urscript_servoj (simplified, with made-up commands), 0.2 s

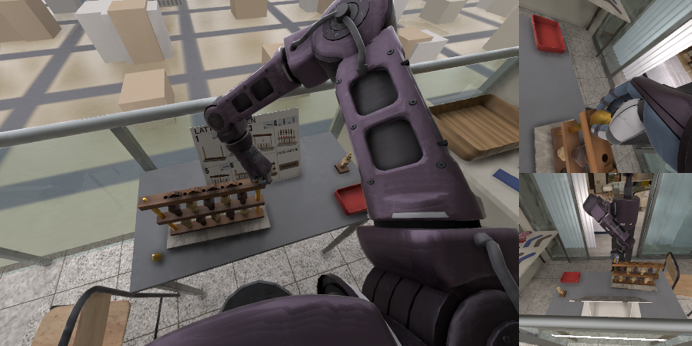R joints 113 12 -136 96 128 -81 -161, 418 -93 281, 6 6 -100, -76 -65 -8, 19, tips 13 24 104, 21 53 105, 5 56 105, -9 36 47, -18 35 43. Torso joints 812. Base. Head -15 54. Camera 123 -21 723, 56 -15 -81, -25 -97 0
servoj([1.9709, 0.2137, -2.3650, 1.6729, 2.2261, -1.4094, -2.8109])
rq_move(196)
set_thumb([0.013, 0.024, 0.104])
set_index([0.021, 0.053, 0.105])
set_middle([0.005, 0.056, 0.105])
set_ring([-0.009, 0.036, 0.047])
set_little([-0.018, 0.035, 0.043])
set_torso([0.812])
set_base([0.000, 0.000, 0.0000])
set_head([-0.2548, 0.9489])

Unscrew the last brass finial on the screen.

servoj([1.9725, 0.2091, -2.3645, 1.6772, 2.2296, -1.4083, -2.8015])
rq_move(240)
set_thumb([0.012, 0.033, 0.101])
set_index([0.020, 0.051, 0.104])
set_middle([0.005, 0.051, 0.103])
set_base([0.000, 0.000, -0.0003])
